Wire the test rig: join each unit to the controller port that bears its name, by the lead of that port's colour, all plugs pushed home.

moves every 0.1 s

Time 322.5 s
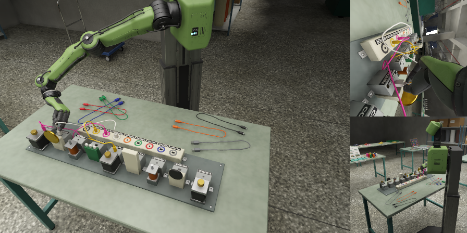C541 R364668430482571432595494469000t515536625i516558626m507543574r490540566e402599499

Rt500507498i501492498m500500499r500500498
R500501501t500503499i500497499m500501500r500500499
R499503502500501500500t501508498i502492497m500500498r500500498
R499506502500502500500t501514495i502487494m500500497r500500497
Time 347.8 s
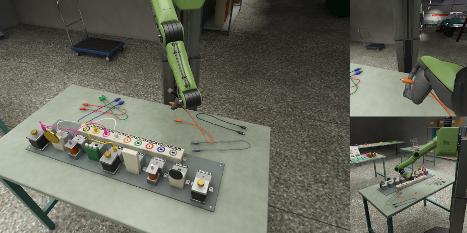C541 R496658456450583525540497592002t518534606i518557608m506546562r490543555e495579473

R485505487487518515500e487518510
R483505486485520516500e486520512
R483504486484521515500e485521513
R482503486483520514500e484522516
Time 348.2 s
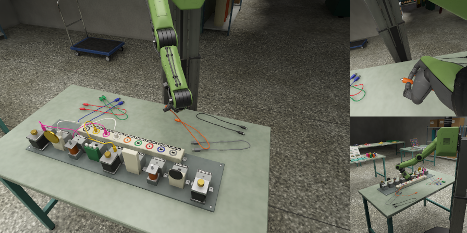C541 R489660450440576524561524576002t518534606i518557608m506546562r490543555e489587479

R481502486482520512500e484522517
R480501486481520511500
R480500487480519509500t502508496i502492496m500499500
R479499488478518508500t502510495i502491495
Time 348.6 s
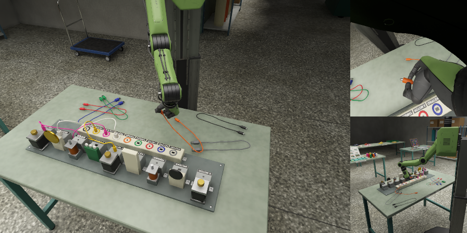C541 R480660444434572521573555540002t518534606i519557608m506545562r490543555e482596487

R479498488477517506500t502512494i502489494
R478496488476516505500t502513493i502488493
R478495489475515504500t502515492i503487492
R478495490474513503500t502515491i503486491
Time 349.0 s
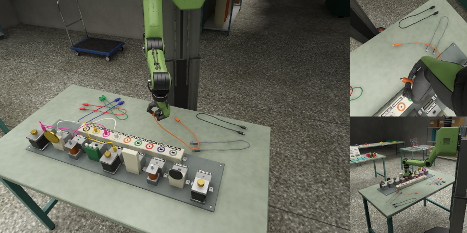C541 R471659438433573511574568499001t519535606i518557608m506545562r490543555e474605498

R478494490473512502500t502517491i503485491
R478493491472511501500
R478492491472509500500
R478491491471507499500
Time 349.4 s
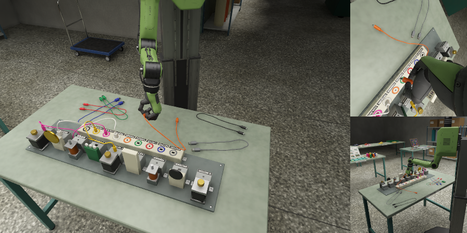C541 R462656434432573493570561464001t519535606i518557608m506545562r490543555e464611513

R478490491471505499500
R478489492472502498500
R478488492472500498500
R479488493474497498500
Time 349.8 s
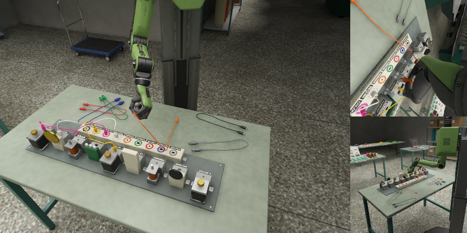C541 R452650429434566463570535438001t519535606i518557608m506545562r490543555e451612528

R480488493476495498500
R482488494478494497500
R482487494480492497500t501514492i503486493
R483487495481491498500i503487493
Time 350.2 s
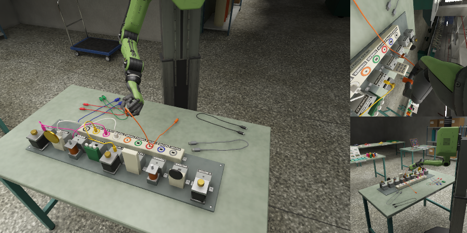C541 R444644425442552437578512438001t519535606i518557608m506545562r490543555e437607538

R483487495483490498500t501509495i502491496
R487488497486490498500t500507496i501493496
R492490499490492498500
R496494499494495499500
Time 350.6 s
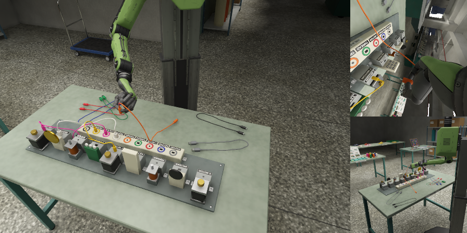C541 R440639424453541422585499448002t518534606i518557608m506545562r490543555e425601542

hold
hold
hold
hold
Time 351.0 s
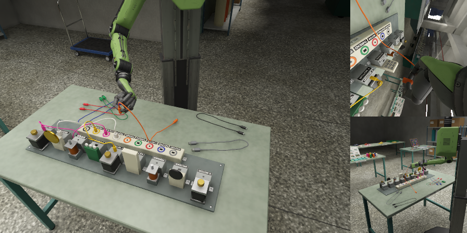C541 R440639424453540421586498448002t518534606i518557608m506545562r490543555e424600542

R500501500
R500504500e500504500
R500510500e499511500
R500517500e499518500
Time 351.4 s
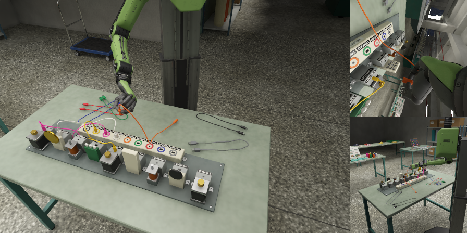C541 R440642424453540421586498448002t518534606i518557608m506545562r490543555e425603542

R500523500e501522500
R500526500e504524500
R501523500e503522500
R501520500e501520500
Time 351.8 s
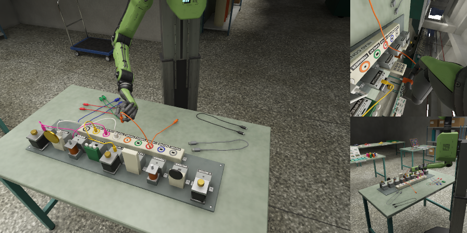C541 R440653424453540421586498448002t518534606i518557608m506545562r490543555e426612542

R500519500e500520500
R500519500e499520500
R500519500e499520500
R500521500e500521500
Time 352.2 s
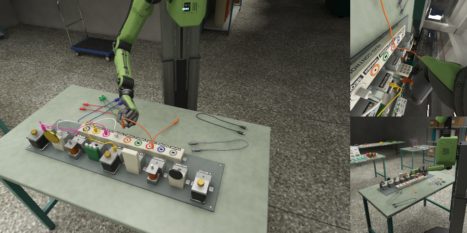C541 R439662424453540421586498448002t518534606i518557608m506545562r490543555e425621542

R500520500e500521500
R501519500e499520500
R500514500e496518500
R500508500e496511500
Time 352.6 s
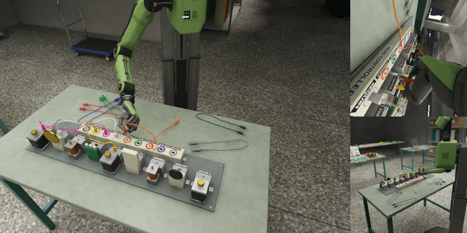C541 R440669424453540421586498448002t518534606i518557608m506545562r490543555e425630542

hold
hold
hold
hold
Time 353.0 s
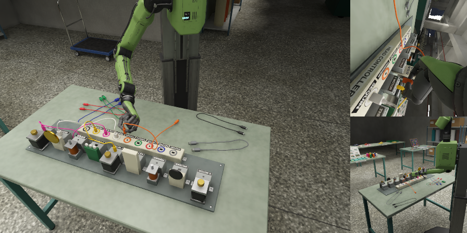C541 R440669424453540421586498448002t518534606i518557608m506545562r490543555e424631542

R500503501
R500513502502502500500
R501523503503503500500
R501521502
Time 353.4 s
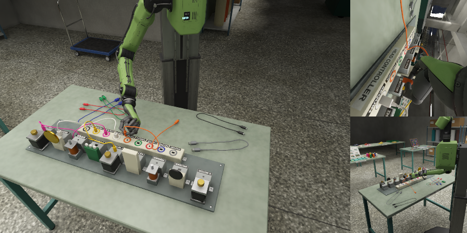C541 R440676425451542424584499446002t518534606i518557608m506545562r490543555e428633542

R501514501
R500508501
R500504501
R500502500
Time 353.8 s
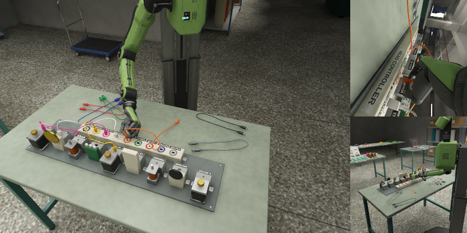C541 R440679425451542424584499446002t518534606i518557608m506545562r490543555e430634542

hold
hold
hold
R500499500499499500500
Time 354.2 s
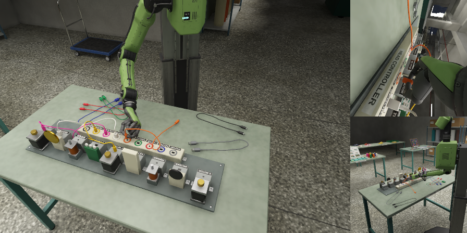C541 R440679425451542423584499446002t518534606i518557608m506545562r490543555e430634542

R501500500
R501501500499499500500
R500502499
R500504500
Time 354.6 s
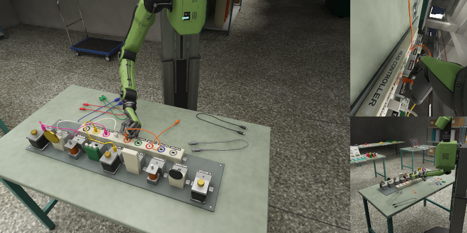C541 R440679424452541422585499447002t518534606i518557608m506545562r490543555e430634542

R500505500
R500505500
R499505501
Rt502510496i502491496
